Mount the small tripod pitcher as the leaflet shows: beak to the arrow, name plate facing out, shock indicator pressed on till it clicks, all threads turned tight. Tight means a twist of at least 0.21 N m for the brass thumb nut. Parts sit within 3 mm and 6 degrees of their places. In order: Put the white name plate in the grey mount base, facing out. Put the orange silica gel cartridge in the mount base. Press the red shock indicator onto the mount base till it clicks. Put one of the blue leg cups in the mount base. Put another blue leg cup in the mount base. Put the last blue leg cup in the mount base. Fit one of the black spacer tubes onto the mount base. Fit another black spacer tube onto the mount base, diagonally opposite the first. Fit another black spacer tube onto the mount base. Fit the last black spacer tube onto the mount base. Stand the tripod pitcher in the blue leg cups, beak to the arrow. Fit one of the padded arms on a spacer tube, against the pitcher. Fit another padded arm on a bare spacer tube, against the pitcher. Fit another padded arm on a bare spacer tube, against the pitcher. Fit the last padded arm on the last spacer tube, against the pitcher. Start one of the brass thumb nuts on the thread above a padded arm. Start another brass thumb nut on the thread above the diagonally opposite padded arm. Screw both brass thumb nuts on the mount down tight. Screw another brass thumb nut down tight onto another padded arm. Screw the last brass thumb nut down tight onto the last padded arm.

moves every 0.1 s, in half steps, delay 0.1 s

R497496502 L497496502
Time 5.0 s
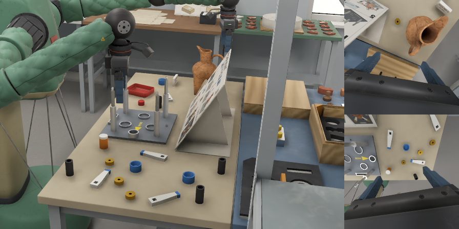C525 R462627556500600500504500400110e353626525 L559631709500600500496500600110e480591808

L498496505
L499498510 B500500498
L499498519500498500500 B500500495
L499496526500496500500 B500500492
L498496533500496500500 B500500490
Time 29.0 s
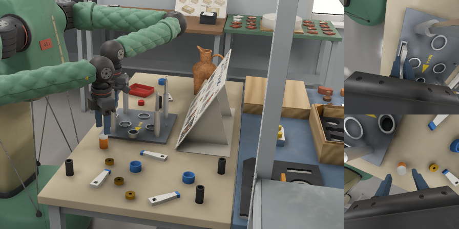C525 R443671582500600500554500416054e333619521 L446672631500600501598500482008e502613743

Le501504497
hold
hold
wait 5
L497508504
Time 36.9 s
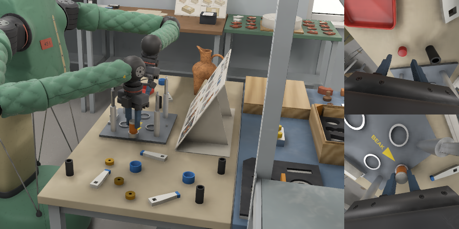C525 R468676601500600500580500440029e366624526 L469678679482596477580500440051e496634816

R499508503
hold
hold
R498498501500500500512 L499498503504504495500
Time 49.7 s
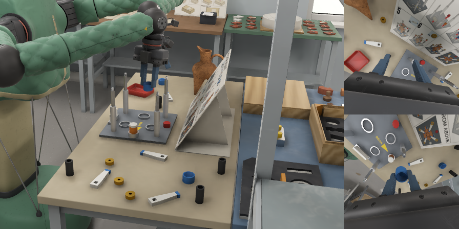C525 R481634599493599487587500450031e382596532 L496637663533594505517499401061e501582781

R508542578500494500500 L492546611498476513500
R508578560 L491548612498476513500
R505604543500498500500 L491548612498478513500
R502618524502498499500e523556505 L492548610496478514500e474544607
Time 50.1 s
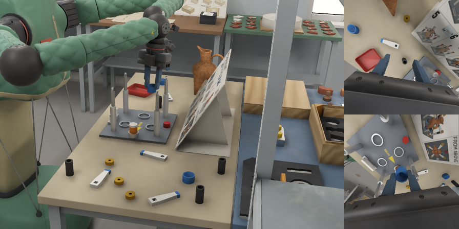C525 R484649615493599486589500454031e395600537 L495649689521597508535500406061e498593810

R500616512e514552504 L492548607495478512500e468540609
R497600504e511548503 L492548610495478512500e461544608
R496582502e512542505 L491550612495478512500e453548614
R498550501 L491550610495476512500e449546610
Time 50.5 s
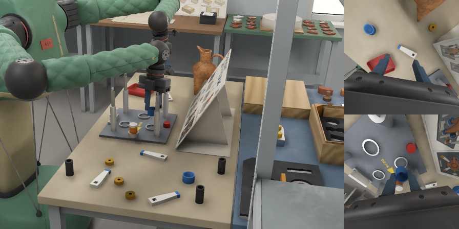C525 R484669616493599487589500454031e396607537 L494658709513599507548500412061e492598828

R499528503 L492548607494476510500e442542602
R498512501 L491548605494478510500e436540603
L493544595494480510500e435536595
L494538581493484508500e441528576
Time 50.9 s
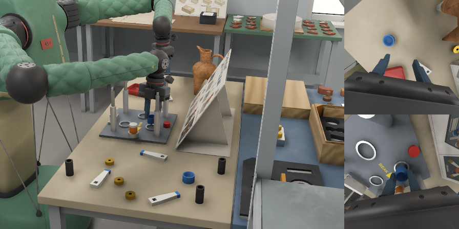C525 R484675616493599487589500454031e396611537 L492669731504600503561500421061e479607852

Re509512504 L495532562496488505500e454522553
L497518540497492504500
R499500498 L496512523499494503500
L499502507
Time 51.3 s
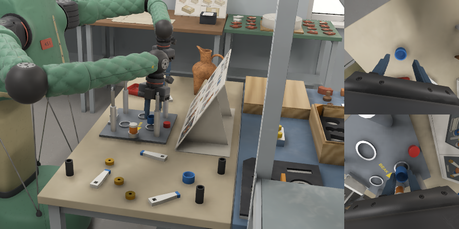C525 R484676616493599487589500454031e396611537 L492675743500600500568500426061e467611866

hold
L498498501
hold
hold
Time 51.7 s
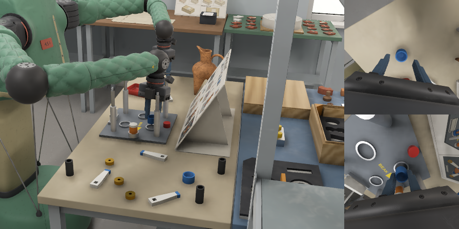C525 R484676616493599487589500454031e396611537 L492676744500600500568500427061e466611867

hold
hold
L496496497
R498498496 L497498495
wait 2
R497498499 L497496499
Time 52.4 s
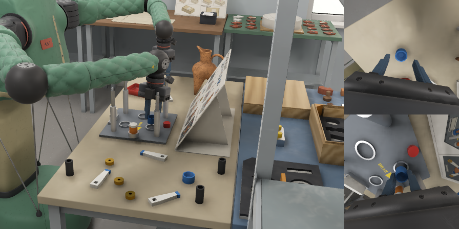C525 R484676616493599487589500454031e396611537 L492676743500600500568500427061e466612867

hold
R497498499
R497508499
R497518499
R497522499
R498522501
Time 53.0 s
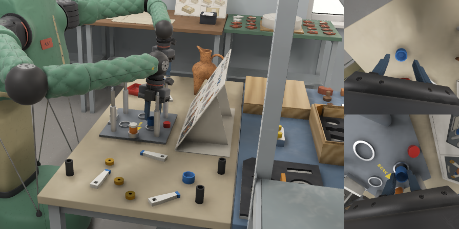C525 R484678616493599487589500454031e396612537 L492676743500600500568500427061e466611867

R497518499
R497514499
hold
hold
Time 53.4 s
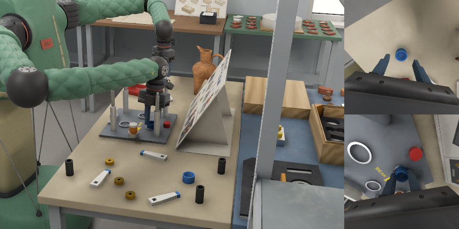C525 R484682616494599487589500454031e396614537 L492676743500600500568500427061e466611866

R499500498500500500518 L497508499
L496522500
L496532500
L496536500
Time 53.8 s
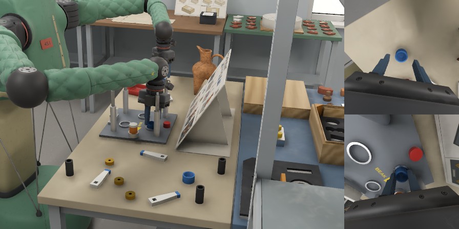C525 R484682616493599487589500454039e396615537 L491679743500600500568500427061e467612866

L497528499
L497518499
L497506499
hold
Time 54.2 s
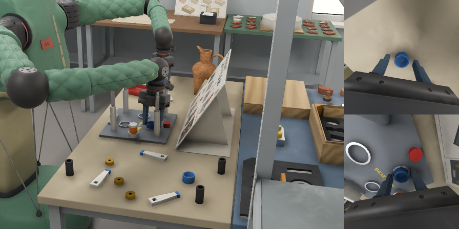C525 R484683616493599487589500454049e396615537 L491685743500600500568500427061e467615866

hold
L497496499500500500467
hold
hold
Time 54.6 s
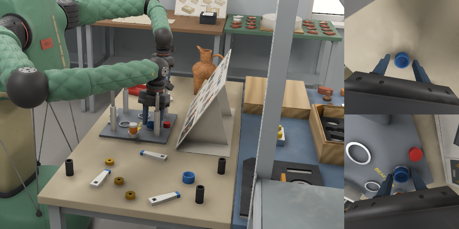C525 R484683616493599487589500454049e396615537 L491685743500600500568500427049e467615866

hold
hold
hold
L499498498500500500495
hold
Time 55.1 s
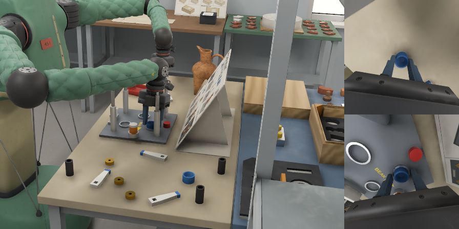C525 R484683616493599487589500454049e396615537 L491685743500600500568500427032e467615866

hold
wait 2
R498482501 L497486499
R498464501 L497472495
R497432499e506494503 L494454476e522482477
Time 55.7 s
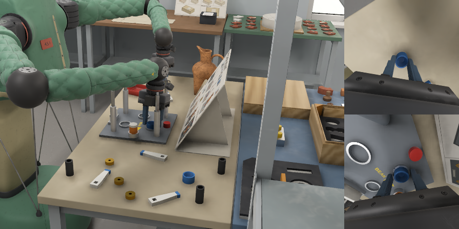C525 R484682616493599487589500454049e396614537 L491685743500600500568500427031e467615866

R497406499e501460502 L489444451500498500500e544476455
R498384496e502438504 L485444419500496500500e564476426
R502368495 L482452396500496500500
R502374487501498502500 L480464384500496500500
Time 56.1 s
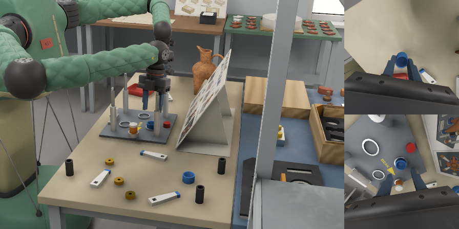C525 R484660616494599487589499454049e395603537 L489673731500600500570500428030e478609853

R505382477503494501500 L480468381500494500500
R514404458502492499500e490468499 L478472377500494500500e573486371
R521440438504490498513e485482494 L479476382500494500500e561484373
R531474415504484498500e478500489 L478478380498494501500e555488372
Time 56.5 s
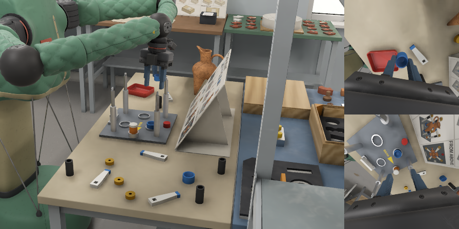C525 R486640611494599488590500457049e393597537 L486668709500600500572500431030e489607835

R536504396504482498500 L479480382498494501500e546492372
R541526391504480498500 L479480382499494498500
R541538391505480497500 L479480382499494498500
R541548391505480497500e488532491 L479480379498494501500
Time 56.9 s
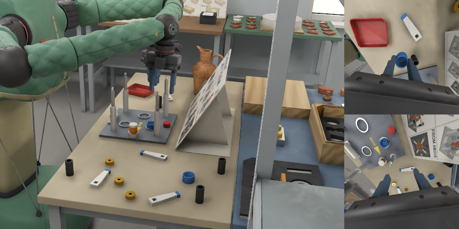C525 R494639591496599490595501469062e387598533 L482664684500600501575500434030e499603808

R539552397504482498500e498526496 L480482383498494501500
R540556398504480498500 L480488383499494498500
R540562398504480498500 L480500388499496498500e508508377
R540564398504482498500 L483516402497496499500e502512392
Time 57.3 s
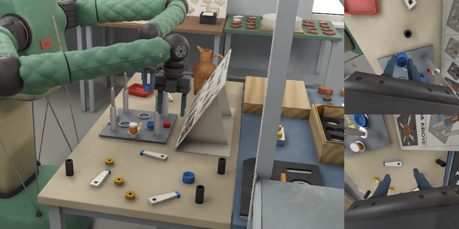C525 R502651568498600494599501483062e383604531 L478662658500600501578501438030e504602781

R539566404504482498500 L487534425498496501500
R536566407504482498500 L492550456
R534566413504484498500 L497554481
R529558427504486498500 L498544496
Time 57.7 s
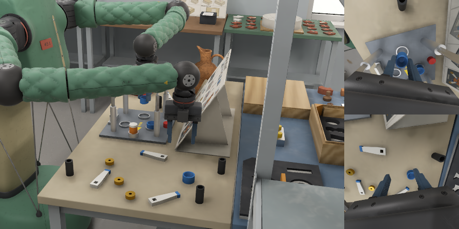C525 R511665547499600498600501496062e385610532 L475668641499600501580501439030e504605764

R521550443501488497500e533524514 L498526501
R513532466499492498500 L496510502499500498500
R507520483 L496502502
R503508496
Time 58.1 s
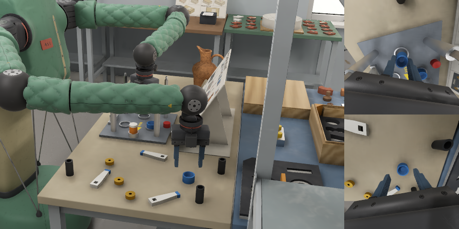C525 R516676533500600500600500505062e388614533 L475675640500600500580500439030e504609762

R502502499
L499498503
hold
hold
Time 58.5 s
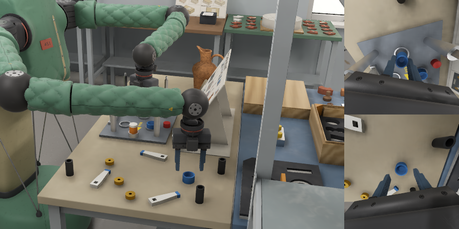C525 R516677533500600500600500505062e389615533 L475675640500600500580500439030e504609763

R496496502
hold
hold
R500494504 L500496504
R499494507 L499496507
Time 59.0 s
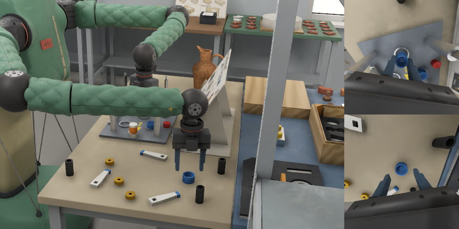C525 R516677533500600500600500505062e389615533 L475676640500600500580500439030e504609763

hold
hold
R498496501 L498498501
hold
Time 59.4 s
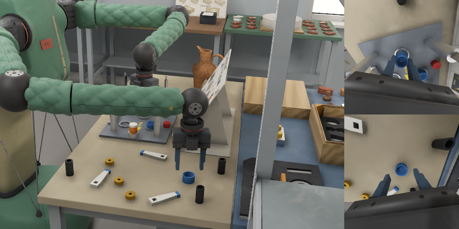C525 R516677533500600500600500505062e389615533 L475675641500600500580500439030e504609763

L498502501
L499512503
L499520503
L499524503
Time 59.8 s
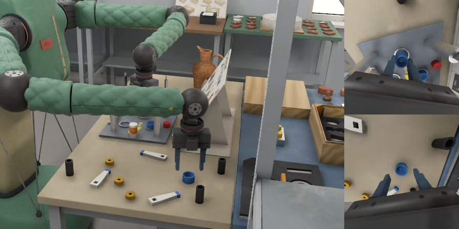C525 R516677533500600500600500505062e389615533 L475677641500600500580500439030e504610763

L498522501
L498516501e500512488
L499508503
hold
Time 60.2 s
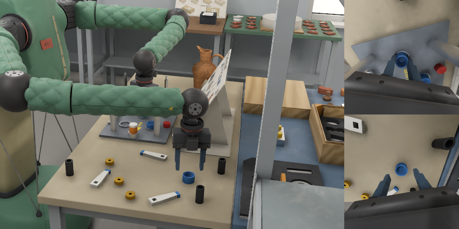C525 R516677533500600500600500505062e389615533 L475682641500600500580500439030e504612763

hold
L499498503
hold
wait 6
R499496503493502499500 L499498503500500500519
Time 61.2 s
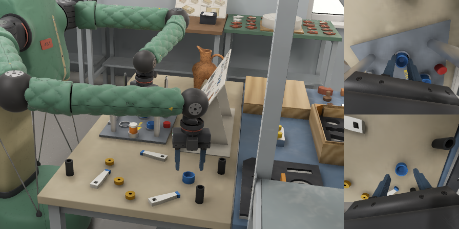C525 R516677533500600500600500505062e389615533 L475682641500600500580500439030e504612763

R498498501481506499500
R498498501468512499500
R498496501456516499500
R498494501451516502500
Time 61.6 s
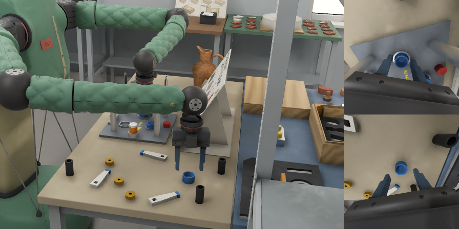C525 R516677533500599483600500499062e389614534 L475682641500600500580500439049e504612763

R498492501456514503500
R498494501465512503500e541490521 L498496501
R498502501474508503500
R496516502485504501500
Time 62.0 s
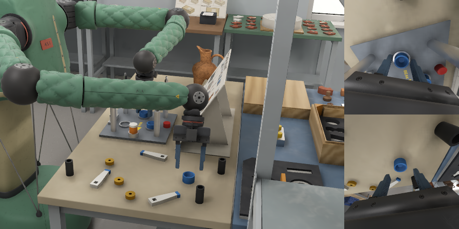C525 R516677532495590456599500489062e393610536 L475682641500600500579500439049e504612763

R497530504
R498528501
R498518501
R499508503
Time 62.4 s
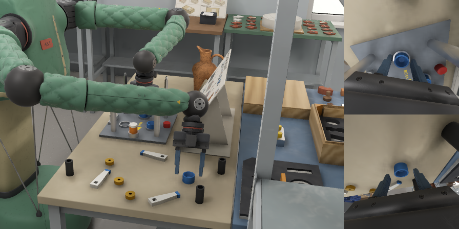C525 R516683532494588452599500488062e395612537 L475682641500600500580500439049e504612763

R499502503500500500467
hold
hold
hold
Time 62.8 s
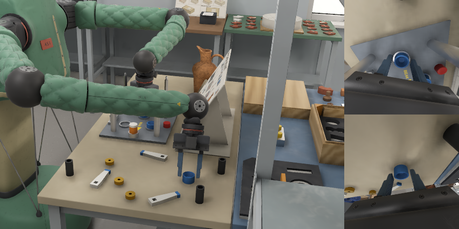C525 R516684532494588452599500488035e396613537 L475682641500600500580500439049e504612763

hold
hold
hold
hold
R497482504 L497486504
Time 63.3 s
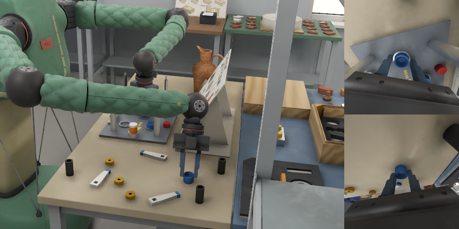C525 R516684532494588452599500488031e395613537 L475682641500600500580500439049e504612763

R495464507500502500500 L497472504
R484442525500508500500 L499446503
R469428547500514500500 L501424506
R453424569500518500500e501474502 L506410519
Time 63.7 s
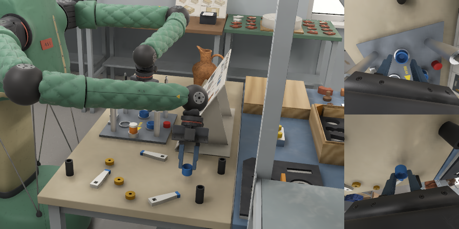C525 R514676535493588453599500484031e394610536 L475675641500600500580500439049e504610763

R442428586500524500500 L515408535e498456530
R437436594500526500500 L527428558
R437438598501528502500e505472504 L537450576
R436446599501528502500e511440512 L544486592
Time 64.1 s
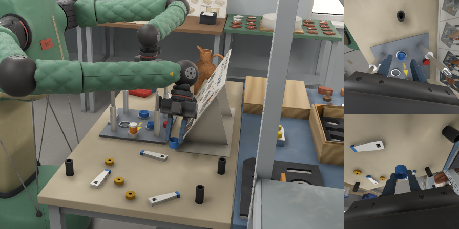C525 R500661555485588455594499466031e391602535 L480658652500600500580500439049e504600776

R435446602501528502500e513404520 L551500602500498500500
R432450601501530502500e513386527 L547516602
R430456602501530502500e515400531 L542524593
R432464601501530502500e514444522 L533526573
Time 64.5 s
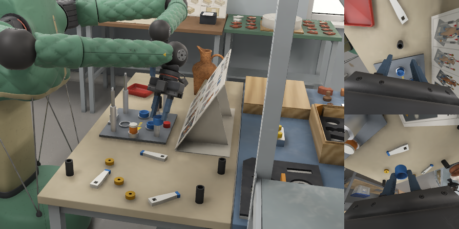C525 R488653574476588458587499450031e391585537 L489660670500600499580500440049e502601793

R430476602501530502500e516458521 L526524556
R430494605501532502500e522460524 L517518536
R429508607501532502500e527472524 L510512522
R432530605501530502500e532500517 L503504510
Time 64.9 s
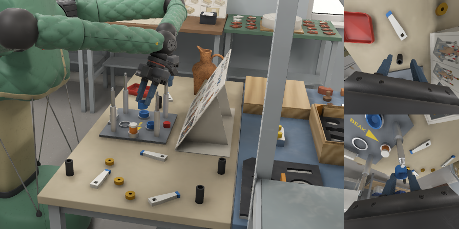C525 R474649594468588464574499433031e391573541 L494665680500600500580500440049e500604806

R436548599503528501500e537518514 L500500504
R444566585503526501500e541528512
R450574575500522500500
R462574560500516500500
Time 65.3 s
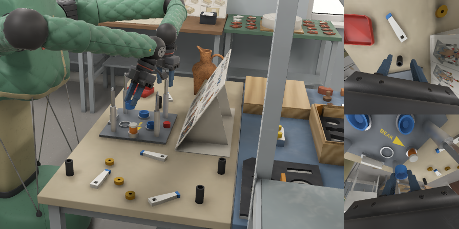C525 R462661613462588471560500420031e396574544 L495665681500600500580500440049e500605807

R475564541503512501500
R486544521
R493528508
R496512502
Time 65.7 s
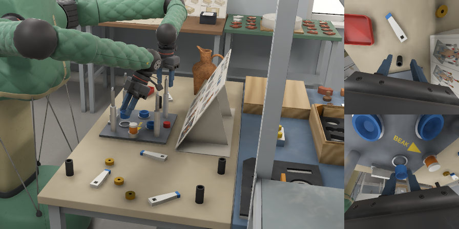C525 R458673621460588474554500416031e402581545 L495666681500600500580500440049e500605807

R498504501
hold
hold
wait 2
R498508501e515502510
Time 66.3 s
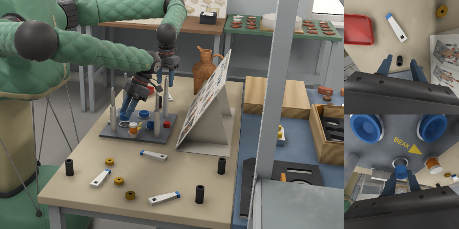C525 R458674621460588474554501416031e402582545 L495665681500600500580500440049e500605807

R498518501e516510509
R498522501
R498522501499500498500
R498518501
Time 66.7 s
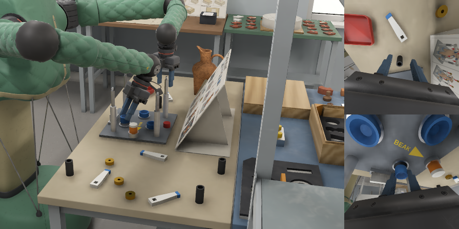C525 R457678621459588474554501416031e403583545 L495665681500600500580500440049e500605807

R499512503
R499504503
hold
hold
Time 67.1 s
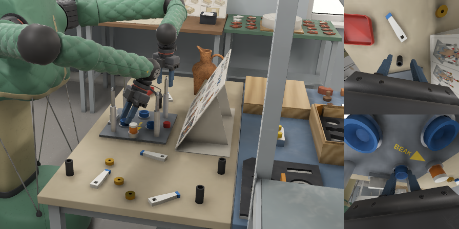C525 R458681621460588474554500416031e404584545 L495665681500600500580500440049e500605807

hold
hold
R498500501
hold
hold
R498498501
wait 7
R498498501500500500518 L492506493
L485514481
L476522468
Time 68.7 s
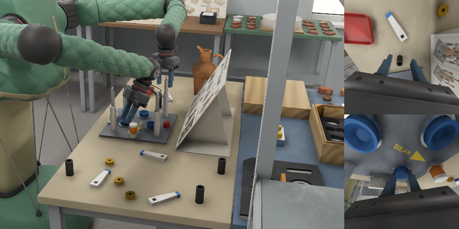C525 R458681621460588474554500416031e404585545 L494667680500600500580500440049e500605806

L471526463
L476532472
L485532485
L493540495
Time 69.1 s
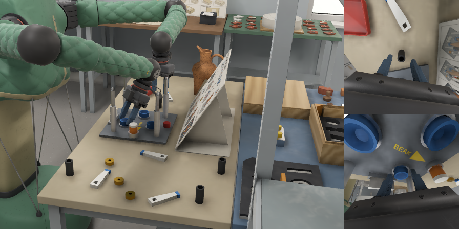C525 R458681620460588474554500416049e404585545 L489673673500600500580500440049e502608799

L497544499e502528492
R499496503 L498534501e502518495
L498520501
L498508501
